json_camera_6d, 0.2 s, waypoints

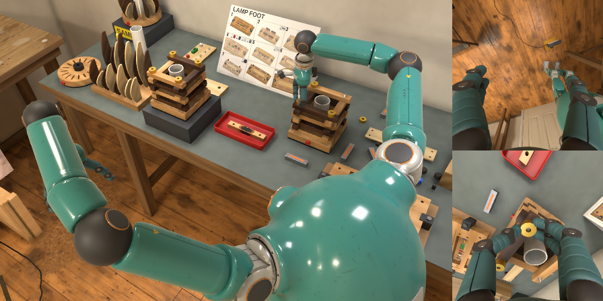R 261 -177 1429, 6 69 72, -5 -72 69, 16, tips 0 -18 145, 12 16 146, -12 16 146. L -351 95 975, 6 68 73, 84 -42 33, 126, tips 0 75 145, 12 -74 147, -12 -74 147. Base. Camera 1112, -5 -69 -73
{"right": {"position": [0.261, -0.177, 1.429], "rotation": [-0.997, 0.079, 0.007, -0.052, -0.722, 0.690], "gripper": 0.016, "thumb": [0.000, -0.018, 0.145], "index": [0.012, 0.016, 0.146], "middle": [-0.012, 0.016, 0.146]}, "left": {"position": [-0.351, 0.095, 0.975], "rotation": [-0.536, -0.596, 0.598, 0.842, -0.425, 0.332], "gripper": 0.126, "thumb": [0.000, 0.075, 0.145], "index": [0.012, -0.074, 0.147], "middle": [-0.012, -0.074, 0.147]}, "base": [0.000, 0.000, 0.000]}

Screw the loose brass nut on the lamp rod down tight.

{"right": {"position": [0.259, -0.178, 1.429], "rotation": [-0.647, -0.524, 0.554, 0.760, -0.504, 0.410], "gripper": 0.001, "thumb": [0.000, -0.006, 0.140], "index": [0.012, 0.008, 0.143], "middle": [-0.012, 0.008, 0.143]}, "left": {"position": [-0.351, 0.095, 0.975], "rotation": [-0.535, -0.595, 0.600, 0.843, -0.420, 0.335], "gripper": 0.126, "thumb": [0.000, 0.075, 0.145], "index": [0.012, -0.074, 0.147], "middle": [-0.012, -0.074, 0.147]}, "base": [0.000, 0.000, 0.000]}
